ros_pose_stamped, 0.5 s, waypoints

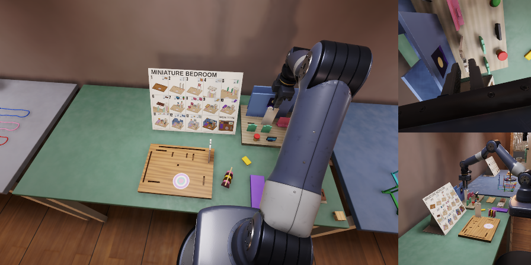R 625 -127 175, 0 1 -100, -100 1 0, 17. Base. Head 5 55. Camera 13 160 787, 57 5 -82, 10 -100 0
pose: {position: {x: 0.6251, y: -0.1266, z: 0.1750}, orientation: {x: -0.705, y: 0.709, z: 0.002, w: 0.003}}
gripper: {position: 0.0166}
base: {forward: 0.0000, left: 0.0000, turn_left: 0.000}
head: {pan: 0.095, tilt: 0.964}

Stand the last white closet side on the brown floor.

pose: {position: {x: 0.6260, y: -0.1265, z: 0.1282}, orientation: {x: -0.708, y: 0.706, z: 0.000, w: -0.001}}
base: {forward: 0.0000, left: 0.0000, turn_left: 0.001}
